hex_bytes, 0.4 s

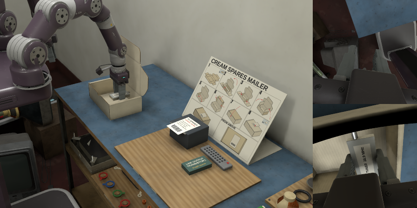R -162 831 1516, 0 100 0, 51 0 -86, 43. L -502 732 1704, 13 99 1, 10 -1 -100, 36. Base. Camera 1673, 0 50 86, 100 -1 0

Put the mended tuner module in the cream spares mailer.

80A80DAE97FB7FF81C6548027FC8038008008009EA800800800
